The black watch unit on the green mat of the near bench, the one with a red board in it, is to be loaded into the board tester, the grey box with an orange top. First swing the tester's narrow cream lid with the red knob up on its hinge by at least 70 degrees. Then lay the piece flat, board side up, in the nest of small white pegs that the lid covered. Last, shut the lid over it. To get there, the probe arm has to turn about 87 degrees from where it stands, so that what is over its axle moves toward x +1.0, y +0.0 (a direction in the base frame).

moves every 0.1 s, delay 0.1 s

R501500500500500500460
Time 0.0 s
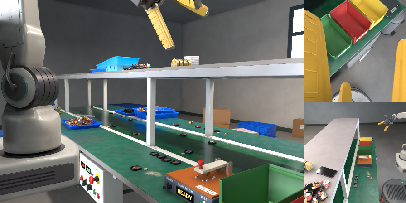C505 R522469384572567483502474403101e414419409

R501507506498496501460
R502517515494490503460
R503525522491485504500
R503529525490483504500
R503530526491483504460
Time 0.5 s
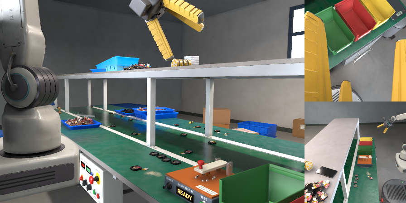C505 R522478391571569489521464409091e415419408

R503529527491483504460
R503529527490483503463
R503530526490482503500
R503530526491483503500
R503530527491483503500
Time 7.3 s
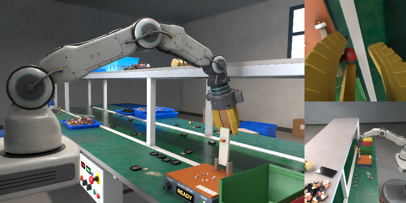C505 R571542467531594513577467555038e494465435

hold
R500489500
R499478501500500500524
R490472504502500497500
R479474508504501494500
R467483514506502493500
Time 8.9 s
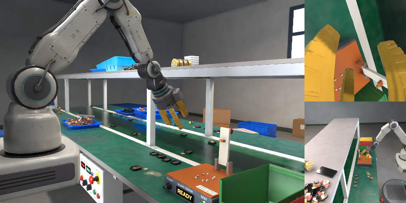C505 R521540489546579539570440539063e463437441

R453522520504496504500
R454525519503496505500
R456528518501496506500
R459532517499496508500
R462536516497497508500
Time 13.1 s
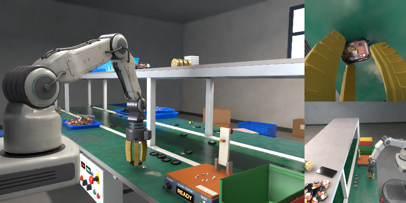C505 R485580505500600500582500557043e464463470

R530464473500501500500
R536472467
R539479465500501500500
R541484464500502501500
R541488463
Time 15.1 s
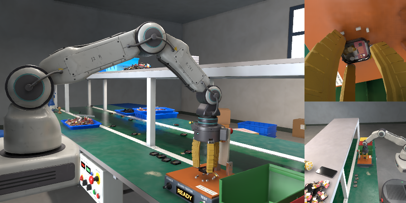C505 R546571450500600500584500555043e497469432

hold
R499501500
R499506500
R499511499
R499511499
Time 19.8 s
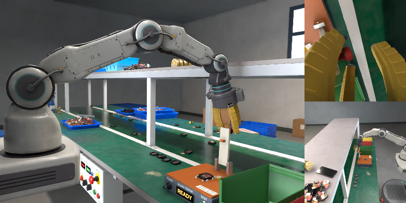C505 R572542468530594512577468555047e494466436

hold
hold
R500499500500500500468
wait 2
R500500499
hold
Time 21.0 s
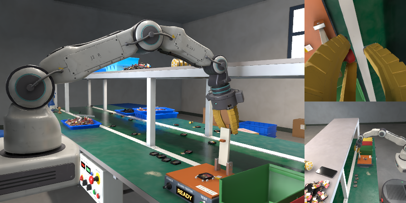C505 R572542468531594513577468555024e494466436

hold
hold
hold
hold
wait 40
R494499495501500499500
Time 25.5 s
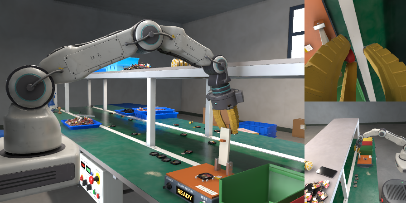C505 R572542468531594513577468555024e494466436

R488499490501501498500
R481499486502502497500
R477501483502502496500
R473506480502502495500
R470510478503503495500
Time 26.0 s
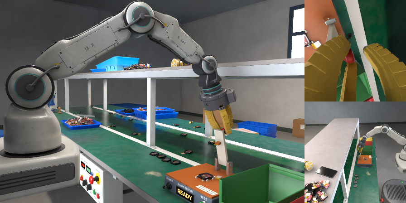C505 R562542461538591515575460552025e486452431

R470516478503504495500
R471521479504505494500
R474524481505506494500
R478526484505507495500
R484525488505507496500
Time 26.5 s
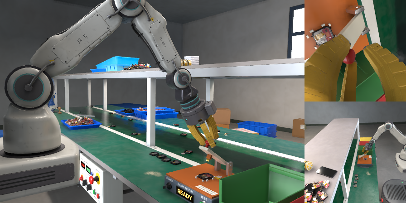C505 R547552451550585518574447542024e482446428

R488523491505506497500
R492519494504505498500
R494515495503505499500
R496511497503504499500
R497508498502503500500
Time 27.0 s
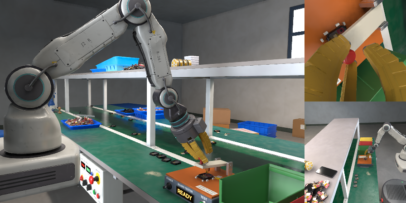C505 R543562448556580519574441531024e487451428

R497505498501502500500
R498503499
R498502499501501501500
hold
R498501499
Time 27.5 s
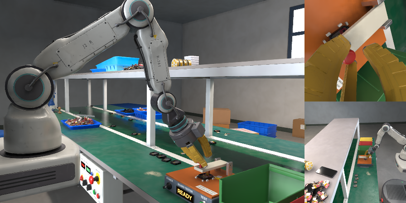C505 R543563448557580520574440529024e488452429

R498501499500501501500
R498502499
R498502499501501501516
R498503499
hold
R497503499
hold
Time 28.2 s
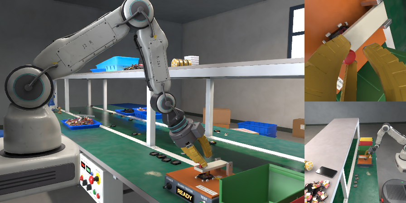C505 R543563448557579520574439528026e488452429

hold
hold
hold
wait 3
R501500499500500500500
hold
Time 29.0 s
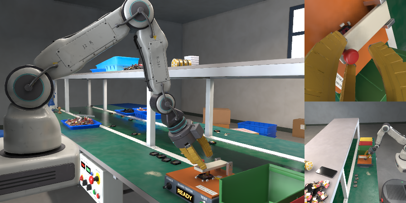C505 R542564448557580520575440528039e488452429

hold
hold
R495493498500500500540
R488484495501501500540
R483474494501501500540
R481469494500501501540
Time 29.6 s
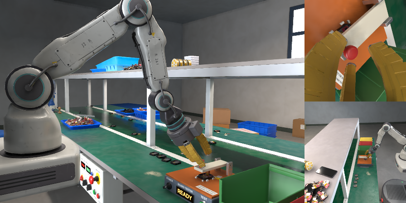C505 R539560446557580519575440527039e483446427

R481464494500500502540
R482462495500500502540
R485465496499500502540
R489473498499500502533
R495485499
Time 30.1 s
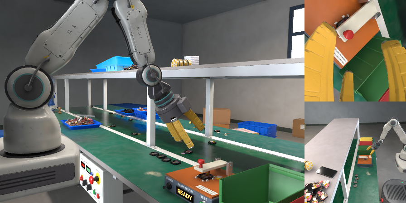C505 R530541444555581519577442527080e467432422

hold
R501500500
hold
R501500500500500500500
hold
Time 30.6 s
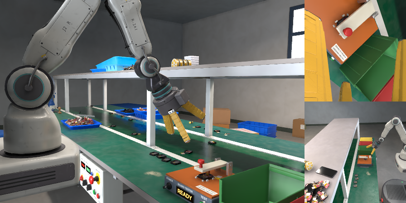C505 R529539444554582519577443527101e465431421

hold
hold
R501500500
hold
hold
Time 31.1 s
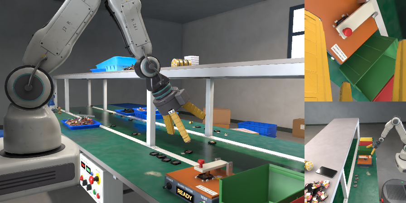C505 R529539444554582519577442527101e465431421

hold
hold
hold
hold
hold
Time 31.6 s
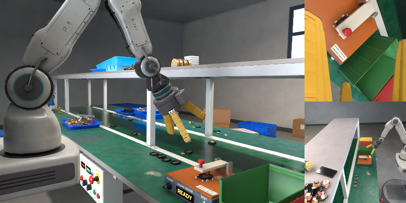C505 R529539444554582519577443527101e466431421

done
